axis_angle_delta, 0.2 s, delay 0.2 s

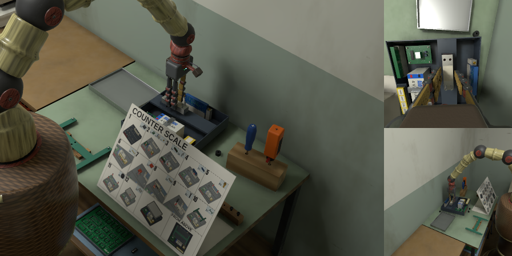R 647 -253 104, 0 2 -100, 96 -28 -1, 36. Base. Camera -845 -790 1367, 72 22 -66, 36 -93 8

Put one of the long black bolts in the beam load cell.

position: -1.8 -1.8 3.9; gripper: 2.2
base: 0.0 0.0 0.0
